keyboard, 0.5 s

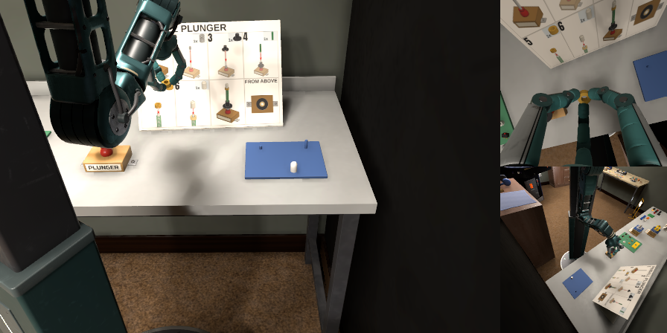R -211 376 885, 2 93 36, 65 26 -71, 16, tips 0 -15 152, 15 9 152, -14 8 152. Base. Camera 585, -1 58 81, 100 2 0

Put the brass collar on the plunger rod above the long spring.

> a103 r18 s17 k13 q14 l1 x15 index 0 -1 1 middle 0 2 1
